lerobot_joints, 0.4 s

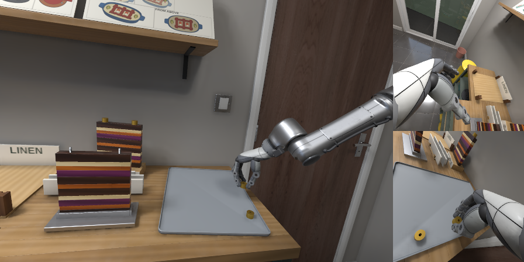R joints 35 111 -72 130 38 -21 64, 475 -486 78, 0 0 -100, 99 14 0, 15, tips 16 35 134, 25 65 135, 7 68 135, -11 62 131. L joints 94 82 -61 125 -108 87 -22, 575 227 371, 64 -49 -59, -36 -87 33, 104, tips 9 10 133, 25 -112 135, 7 -113 135, -11 -113 131. Torso joints 717. Base. Camera 195 89 386, 66 -72 -21, -72 -69 9
{"right_j1.pos": 35.1, "right_j2.pos": 111.4, "right_j3.pos": -72.3, "right_j4.pos": 130.0, "right_j5.pos": 37.8, "right_j6.pos": -20.6, "right_j7.pos": 63.9, "right_grip.pos": 15, "right_thumb_x.pos": 16.1, "right_thumb_y.pos": 35.2, "right_thumb_z.pos": 133.7, "right_index_x.pos": 25.2, "right_index_y.pos": 65.2, "right_index_z.pos": 135.2, "right_middle_x.pos": 6.5, "right_middle_y.pos": 67.9, "right_middle_z.pos": 135.4, "right_ring_x.pos": -11.3, "right_ring_y.pos": 61.7, "right_ring_z.pos": 131.3, "left_j1.pos": 93.6, "left_j2.pos": 82.3, "left_j3.pos": -60.6, "left_j4.pos": 124.7, "left_j5.pos": -108.0, "left_j6.pos": 87.3, "left_j7.pos": -22.4, "left_grip.pos": 100, "left_thumb_x.pos": 8.8, "left_thumb_y.pos": 9.9, "left_thumb_z.pos": 133.1, "left_index_x.pos": 24.9, "left_index_y.pos": -112.5, "left_index_z.pos": 134.8, "left_middle_x.pos": 6.5, "left_middle_y.pos": -112.5, "left_middle_z.pos": 135.3, "left_ring_x.pos": -11.4, "left_ring_y.pos": -113.3, "left_ring_z.pos": 131.3, "t1.pos": 716.9, "forward.pos": 0.0, "left.pos": 0.0, "turn_left.pos": 0.0}

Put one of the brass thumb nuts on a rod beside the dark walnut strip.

{"right_j1.pos": 43.8, "right_j2.pos": 107.0, "right_j3.pos": -61.7, "right_j4.pos": 135.9, "right_j5.pos": 55.9, "right_j6.pos": -38.8, "right_j7.pos": 56.7, "right_grip.pos": 0, "right_thumb_x.pos": 16.1, "right_thumb_y.pos": 47.7, "right_thumb_z.pos": 129.7, "right_index_x.pos": 23.7, "right_index_y.pos": 57.7, "right_index_z.pos": 132.7, "right_middle_x.pos": 6.5, "right_middle_y.pos": 61.9, "right_middle_z.pos": 132.4, "right_ring_x.pos": -11.3, "right_ring_y.pos": 61.6, "right_ring_z.pos": 131.3, "left_j1.pos": 93.5, "left_j2.pos": 82.3, "left_j3.pos": -60.6, "left_j4.pos": 124.6, "left_j5.pos": -108.0, "left_j6.pos": 87.2, "left_j7.pos": -22.4, "left_grip.pos": 100, "left_thumb_x.pos": 8.8, "left_thumb_y.pos": 9.9, "left_thumb_z.pos": 133.1, "left_index_x.pos": 24.9, "left_index_y.pos": -112.5, "left_index_z.pos": 134.8, "left_middle_x.pos": 6.5, "left_middle_y.pos": -112.5, "left_middle_z.pos": 135.3, "left_ring_x.pos": -11.4, "left_ring_y.pos": -113.3, "left_ring_z.pos": 131.3, "t1.pos": 716.8, "forward.pos": 0.0, "left.pos": 0.0, "turn_left.pos": 0.0}
